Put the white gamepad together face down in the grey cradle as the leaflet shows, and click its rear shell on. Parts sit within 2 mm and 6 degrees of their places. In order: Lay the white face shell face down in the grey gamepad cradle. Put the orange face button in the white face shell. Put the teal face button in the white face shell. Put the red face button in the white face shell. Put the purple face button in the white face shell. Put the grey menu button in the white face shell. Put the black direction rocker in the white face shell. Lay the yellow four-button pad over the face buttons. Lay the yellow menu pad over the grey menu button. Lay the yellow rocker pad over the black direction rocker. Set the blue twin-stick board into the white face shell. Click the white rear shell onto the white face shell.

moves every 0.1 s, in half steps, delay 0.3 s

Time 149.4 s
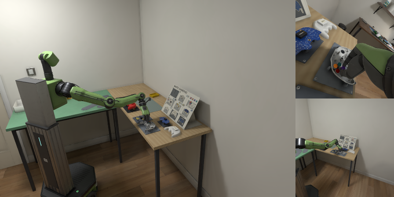C523 R490716633499600500532500405004t515532624i516558625m506544571r490540563e412667628

hold
Rt500499500i499504500
Rm500500502r500500502
hold
Ri500502500m500500502r500500502
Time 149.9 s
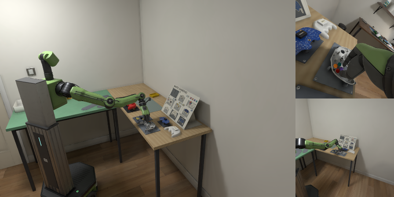C523 R490716633499600500532500405008t515529624i516561625m506544571r490540563e412667628

Rm500500502r500500502
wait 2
R503490501
R505476502502500499500
R508460505503498497500
R511448507502496495500
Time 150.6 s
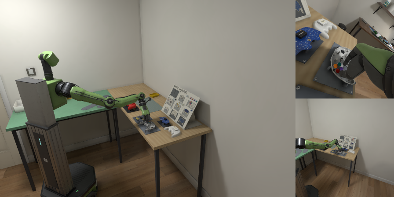C523 R490716633499600500532500405010t515529624i515564625m506544574r490540566e412667628

R514434508504496494500
R514420510506494493500
R512408508505494492500
R508400505505492492500
R505398507505490492500
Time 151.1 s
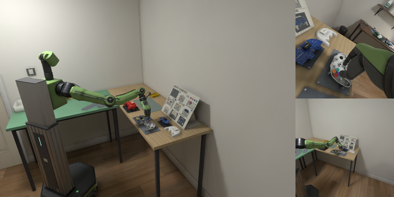C523 R493702635503600503535502406010t515529624i515564625m506544575r490540566e414663627

R499402513506486493500
R490422536505478496500
R482448560503470501500
R479478576501466504500
R479500581500466506500
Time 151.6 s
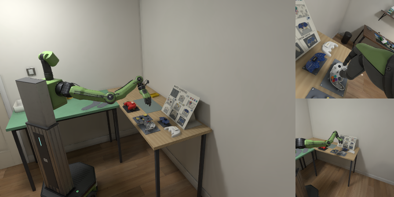C523 R495675638510599509545504411010t515529624i515564625m506544575r490540566e417655625

R476514584499466509500
R473518583499466509500
R473516581498466507500
R470514580500466506500
R468512580500466506500
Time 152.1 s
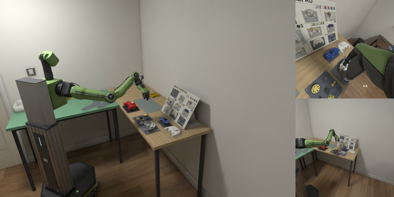C523 R488672659501599511570507429010t515529624i515564625m506544575r490540566e416657633

R466512581500466504500
R462510581500466504500
R459508579500466504500
R457504580499464503500
R457504578499464503500
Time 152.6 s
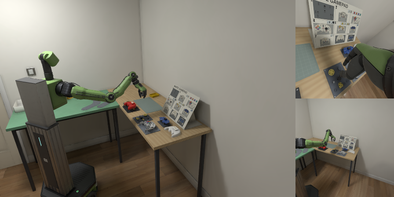C523 R479676681492599509589511456010t515529624i515564625m506544575r490540566e412661644

R455502574501466502500
R453502575501466502500
R451500574501466502500
R448498573500466500500
R445496570500464500500
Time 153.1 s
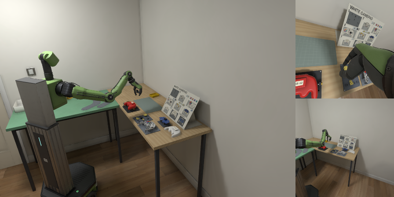C523 R467678702487599505598513487010t515529624i515564625m506544575r490540566e406665655

R442494569499464498500
R442490569501466497500
R444490566501466497500
R440488563501466497500
R438488562501466497500
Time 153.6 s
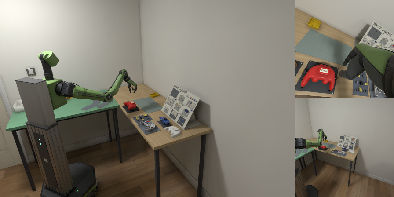C523 R452677721487599500597513521010t515529624i515564625m506544575r490540566e399668665

R436486562502466495500
R433484561504466494500
R432484558502466495500
R432484553502466495500
R432492553504466492500
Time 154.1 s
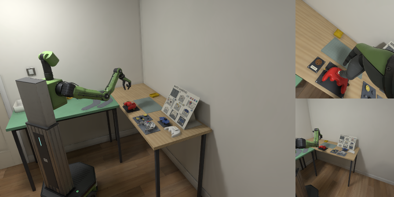C523 R435674737491600498585509551010t515529624i515564625m506544575r490540566e391669675

R434508551504468492500
R449542540504476494500
R466574528503484497500
R482586515501492497500
R495582504
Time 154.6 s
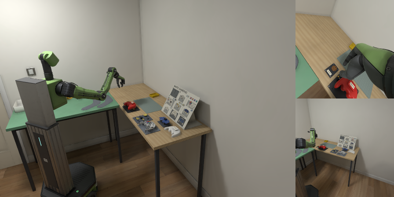C523 R418673751498600499566502575010t515529624i515564625m506544575r490540566e380671683

R497570497
R496554495
R495538498500500500500
R497526499
hold
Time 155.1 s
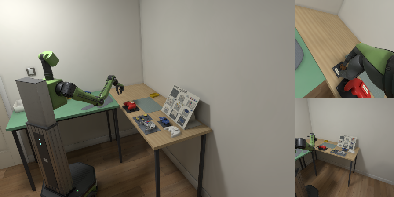C523 R415694753500600500562500579010t515529624i515564625m506544575r490540566e374683678

R500504500
hold
R500500500
hold
B501500493
B502500481
R504500499 B504500467
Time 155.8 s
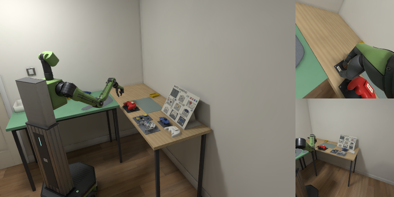C523 R415699753500600500562500579010t515529624i515564625m506544575r490540566e373687676

R503500497 B506500455
B508500445
R500500500 B509500438
R500500500 B509499433
B509499430
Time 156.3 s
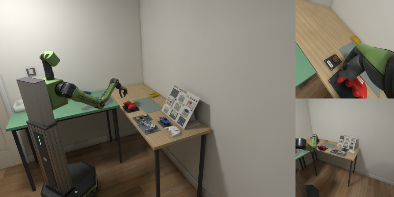C523 R428699741500600500569500572010t515529624i515564625m506544575r490540566e378687669

B509499430
B508499433
B507499437
B506499445
B505499455
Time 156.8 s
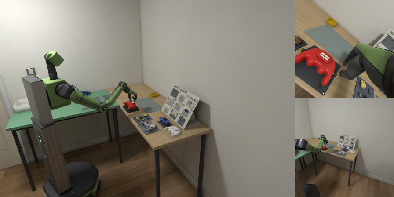C523 R456699706500600500586500552010t515529624i515564625m506544575r490540566e390687649

B504499467
B502499480
R499500503
hold
hold
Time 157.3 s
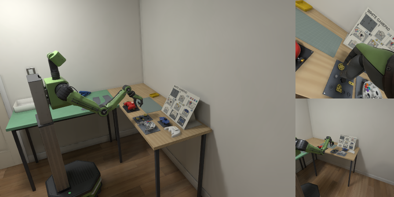C523 R471699676500600500594500534010t515529624i515564625m506544575r490540566e395687633

hold
hold
hold
hold
hold
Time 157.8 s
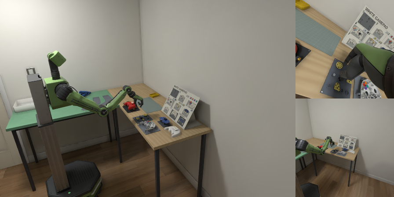C523 R471699674500600500594500534010t515529624i515564625m506544575r490540566e394687632

R500510500 B500500500
R502520499
R502532499
R501542497
R501552497
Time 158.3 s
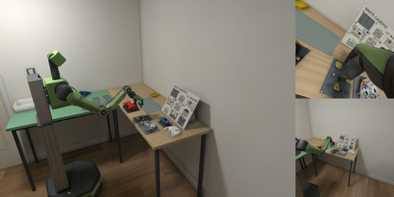C523 R471700674500600500594500533010t515529624i515564625m506544575r490540566e394687631

R502556499
R502554499
R500546500
R500534500
R500524500
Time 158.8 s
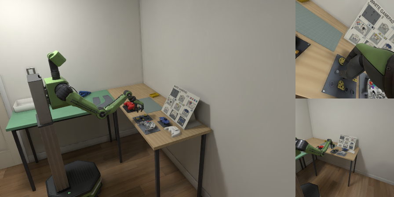C523 R472712673500600500594500533010t515529624i515564625m506544575r490540566e391691629

R498516501
R498510501
R500506500
hold
hold
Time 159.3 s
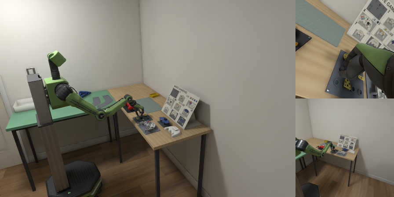C523 R472721673500600500594500533010t515529624i515564625m506544575r490540566e389693628

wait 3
R501498502
hold
hold
R500500500
hold
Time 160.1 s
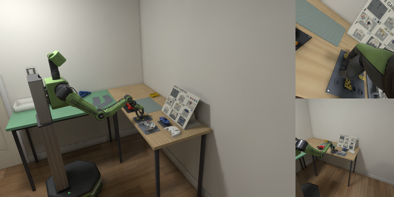C523 R472721673500600500594500533010t515529624i515564625m506544575r490540566e389694628

Rt500504500i500497500
Rt500505500i500496500
Rt500505500i500496500
Rt500504500i500495500
Rt500504500i501496500
Rt500504500i501495500
Rt500503499i500497499m500500499r500500499
Rm500500498r500500498
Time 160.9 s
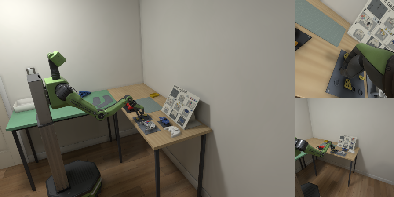C523 R472721673500600500594500533002t515535624i516559625m506544575r490540566e389694628

Rm500500497r500500497
hold
hold
R500490500
R500478500
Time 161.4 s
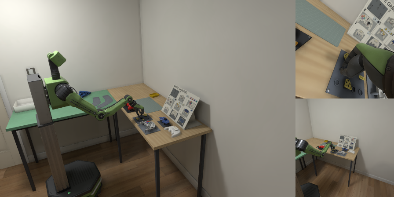C523 R472721673500600500594500533001t515535624i516558625m506544572r490540564e389694628

R501464497
R504456492500504500500
R513458472500512500500
R526468450500518500500m500500498r500501499
R537482428500524500500
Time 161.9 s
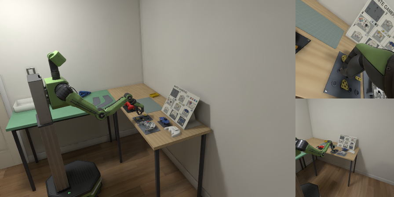C523 R472716673500600500594500533001t515535624i516558625m506544572r490540563e390692629

R542494418500530500500
R544500413500530500500
R544500413500530500500
R544498413500530500500
R542498414500528500500
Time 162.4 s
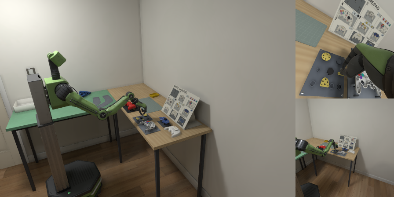C523 R481710656500600500599500512001t515535624i516558625m506544570r490541562e396689621

R538500419500524500500
R532500430499520498500
R526500443499516498500
R520502456500512500500
R514504469500508500500
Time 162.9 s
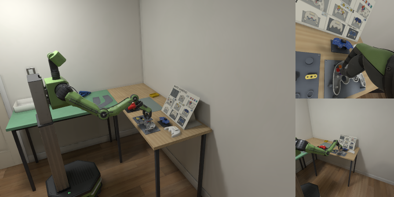C523 R492710634500600500599500486001t515535624i516558625m506544570r490541562e402683611

R508504482
R503504490
R500502496500500500500
hold
R500498500
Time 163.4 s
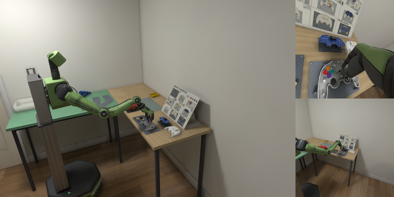C523 R496711625500600500598500478001t515535624i516558625m506544570r490541562e404680607

hold
R499500503500498500500
hold
R499504503500498500500
R500508500
R500510500
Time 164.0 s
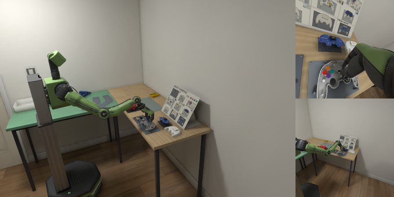C523 R496711625500600500598500479001t515535624i516558625m506544570r490541562e404680607

R500510500
R500510500
R500510500
R500508500
R498508501t501503499i500498499
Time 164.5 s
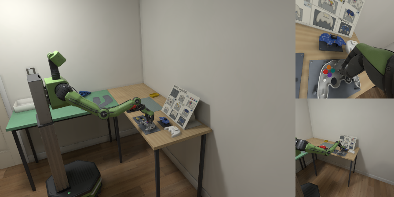C523 R497713625500600500598500479001t515535624i516558625m506544570r490541562e404681607

hold
R500502500
hold
hold
R500500500
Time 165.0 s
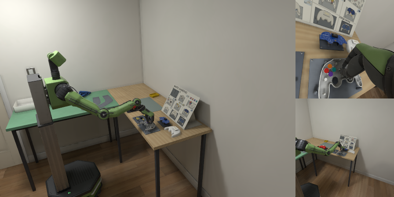C523 R496715625500600500598500479001t515536624i516558625m506544570r490541562e403681607

R500502500t500502500i500498500
Rt500501500i500499500
Rt500499500i500501500
Rt500498500i500502500
Rt500497500i500503500
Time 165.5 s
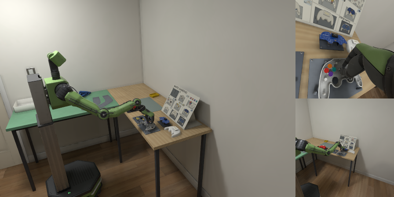C523 R497716625500600500598500479001t515535624i516558626m506544570r490541562e403681607

Rt500498500
Rm500500502r500500501
Rt500499500r500499503
Rm500500502
Rm500500502
Rr500500501
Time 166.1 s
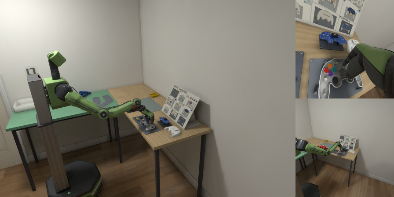C523 R497716625500600500598500479006t515532624i516561625m506544570r490541562e403681607

Rm500500502r500500501
Ri500501500
hold
R500492500
R500482500
R500474500
R498470501
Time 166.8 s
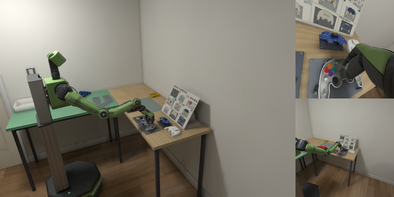C523 R496716625500600500598500479007t515532624i516562626m507544574r490540566e403681607

R500474500
R500482500500500500500
R500492500
hold
hold
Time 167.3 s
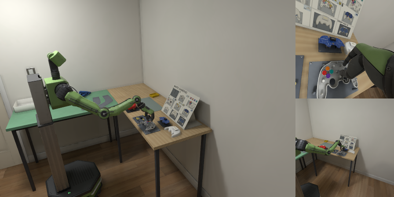C523 R497709625500600500598500479007t515532624i516562626m507544574r490540566e404680607

hold
Rt500498500i499502500
Rt499489502i498513502
Rt500474502i499528502
Rt500464500i500537499
Rt501467497i501530496
hold
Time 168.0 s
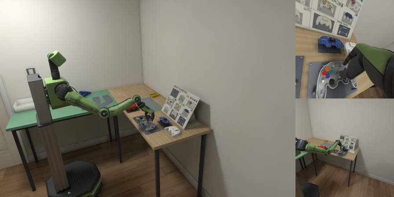C523 R497708625500600500598500479017t515526626i514570627m507544574r490540566e405679607

hold
hold
hold
R495500508500498500500t500508501i500492502
R488502519500496500500t500511501i500489501
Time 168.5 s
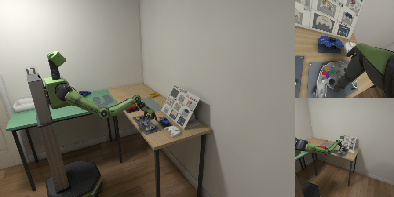C523 R497708625500600500598500479071t515489623i515605624m507544574r490540566e405679607

R480504533500492500500t500514500i500488501
R476504545500488500500t500511496i500488494
R471506558500482500500t500511490i500487487
R466508568500478500500t500512483i501487483
R460510581500476500500t500510486i501490488
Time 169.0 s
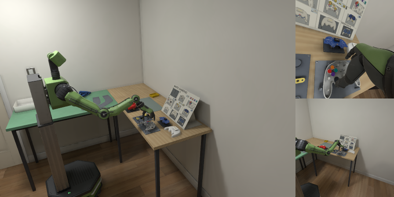C523 R493709630500600500599500483053t516501624i515593625m507544574r490540566e403681608

R457510584500474500500t500512491i501491494
R457510580500474500500t499501499i499501500m500499499r500500499
R463508572500476500500t500503499i500499499m500499498r500500498
R469508561501480502500t501503500i500497500m500500501r500500501
R476504550501484502500t501503499i500498499m500500501r500500501
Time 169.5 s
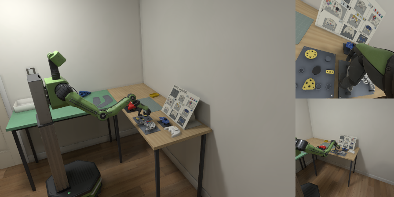C523 R483711650500600500600500506025t516519607i516574608m507544574r490540566e398688616

R484502536500488500500t500500499i500499500m499500500r500501500
R489502523500492500500t500501500i500499500m499500500r500500501
R493502511t500499500i500498500m500500499r500500499
Rm500500498r500500499
Rt500501500m500500501r500499500
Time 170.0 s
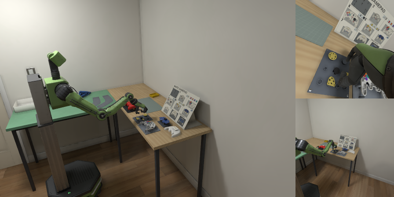C523 R477713663500600500598500522023t516521606i517573607m506543574r490541566e393691623

Ri500499500m501500500r500500499
R501502502m500500499
R500510500m500500501r500500501
R500520500
R502532499i500501500
R502540499
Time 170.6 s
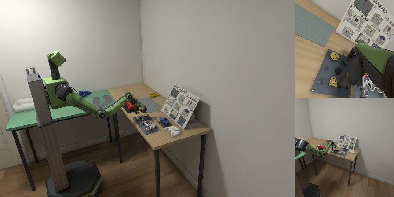C523 R476713664500600500597500522020t516522607i517570607m506543573r490540565e393691624

R500536500
R498528501500498500500
R498518501
R500512500
R500506500
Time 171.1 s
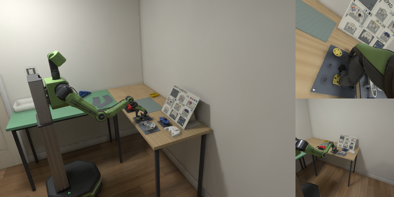C523 R476722664500600500597500523020t516522606i517571607m506543574r490540566e391693623

hold
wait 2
R500500500t501505500i500495500
hold
Ri501495500
Ri501495500
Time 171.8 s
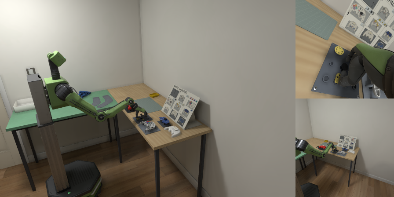C523 R476725664500600500597500523020t516522606i517571607m506543574r490540566e390694623

Rt500501500i500495500
Rt500502500i500495500
Rt500503500i500495500
Rt500500499i500499499
Rt500501499i500498499m500500498r500501498
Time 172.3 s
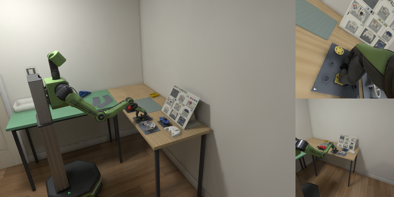C523 R476725664500600500597500523011t517528607i518564608m506543574r490540566e390694623

Rm500500497r500500497
Rt501503499i501497499m500500497
Rm500500497r500500497
Rm500500497
Ri500497499r500501498
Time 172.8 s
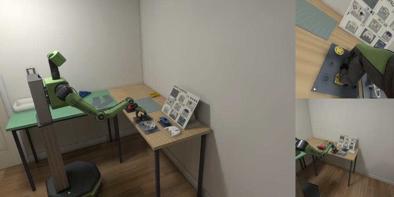C523 R476724664500600500597500523010t517528606i518562608m506543573r490541565e391694623

hold
R500496500
R500484500
R498470505
R492458514502496499500
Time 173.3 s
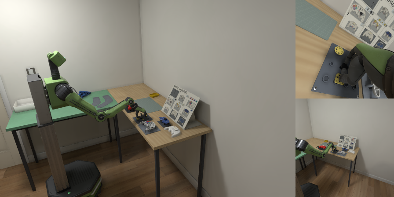C523 R476724664500600500597500523009t518529606i518563608m506543569r490541561e391694623

R480456533500490500500
R467460555500480500500t499501499i501496498r500500499
R456466572500474500500
R450470583500470500500
R448472588500468500500
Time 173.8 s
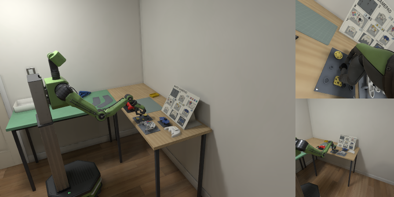C523 R474716667500600500596500526009t518530606i518563608m506543569r490541561e391693625

R446472589500468500500
R447472586500468500500
R453476580500472500500
R459480567501476502500
R465482556501480502500
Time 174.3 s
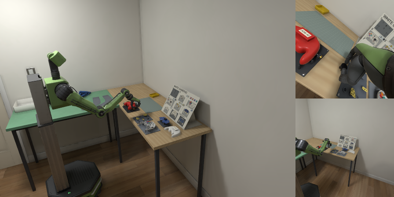C523 R461708689500600500585500552009t518530606i518563608m506543569r490541560e386691639

R473486542500484500500
R481490529500490500500
R489496517500494500500
hold
R499500503
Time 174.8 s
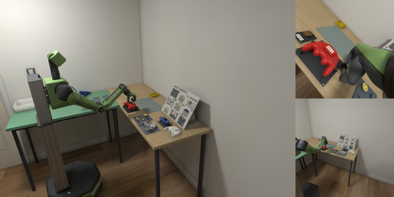C523 R451702706500600500572500570009t518530606i518563608m506543569r490541560e383687650

hold
hold
B501500497
B504500488
B509500474
R501502497 B514500460
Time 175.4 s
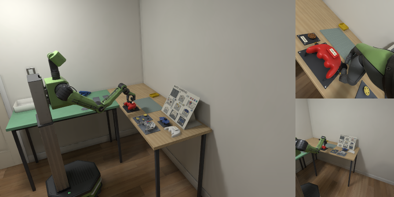C523 R449702708500600500570500572009t518530606i518563608m506543569r490541560e382686651

R503502497 B518499449
B521499439
B523499433
R500500500 B525498429
B526498426
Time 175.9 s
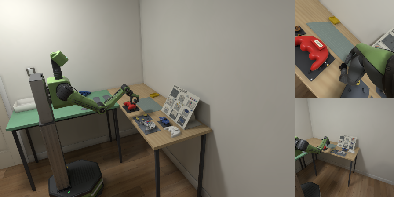C523 R462702693500600500578500563009t518530606i518563608m506543569r490541560e389687644

R501500497 B525498427
B524498431
B522498437
B520499445
R498500501 B516499454
